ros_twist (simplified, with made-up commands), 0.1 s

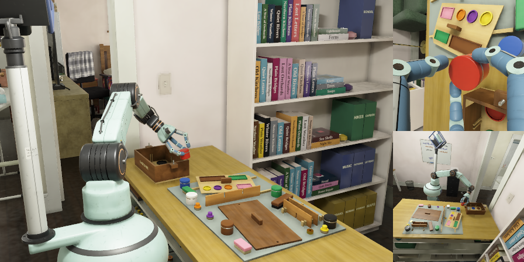R 451 -477 980, -46 -62 -64, 38 51 -77, 41, tips 0 -23 143, 29 11 145, -29 11 146. Base. Camera -1191 241 1586, 87 -41 -28, -43 -90 -1

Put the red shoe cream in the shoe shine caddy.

twist: {linear: {x: 0.000, y: 0.000, z: 0.000}, angular: {x: 0.00, y: 0.00, z: 0.00}}
gripper: {position: 0.026}
thumb: {thumb_x: 0.000, thumb_y: 0.000, thumb_z: 0.000}
index: {index_x: 0.000, index_y: 0.000, index_z: 0.000}
middle: {middle_x: 0.000, middle_y: 0.000, middle_z: 0.000}
cmd_vel: {linear: {x: 0.039, y: -0.001}, angular: {z: 0.00}}
